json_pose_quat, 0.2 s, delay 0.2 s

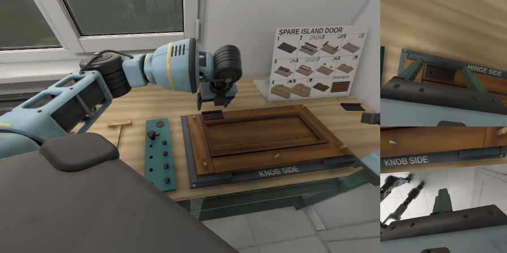R 522 -203 90, 0 1 -100, 78 -63 -1, 0. L 599 216 74, 28 23 -93, 68 -73 2, 95. Base. Head 34 49. Camera 195 44 438, 54 37 -75, 57 -82 0
{"right": {"position": [0.522, -0.203, 0.090], "rotation": [0.004, -0.903, -0.430, -0.001], "gripper": 0.000}, "left": {"position": [0.599, 0.216, 0.074], "rotation": [0.058, -0.914, -0.361, -0.177], "gripper": 0.095}, "base": [0.000, 0.000, 0.000], "head": [0.601, 0.849]}

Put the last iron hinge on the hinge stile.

{"left": {"position": [0.594, 0.213, 0.098], "rotation": [0.014, -0.897, -0.440, -0.037]}}
